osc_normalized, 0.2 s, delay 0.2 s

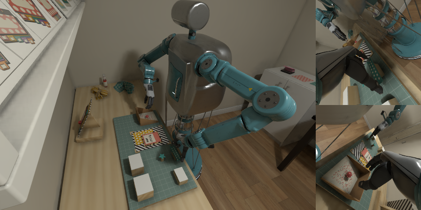R 299 -25 932, 31 2 -95, -5 100 1, 50, tips 15 14 124, 21 79 125, 4 79 125. L 223 342 873, 29 2 -96, -4 100 0, 72, tips 15 12 123, 16 -105 124, 6 -43 74. Base. Camera 491 807 1550, -25 -77 -59, -96 29 3

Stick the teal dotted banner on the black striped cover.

[0.000, 0.000, 0.000, 0.000, 0.000, 0.000, -0.05, 0.000, 0.000, 0.000, 0.000, 0.000, 0.000, 0.000, 0.000, 0.000, 0.005, 0.002, -0.023, 0.000, 0.000, 0.000, -0.50, 0.000, 0.000, 0.000, 0.000, 0.000, 0.000, 0.000, 0.000, 0.000, 0.000, 0.000, 0.000]
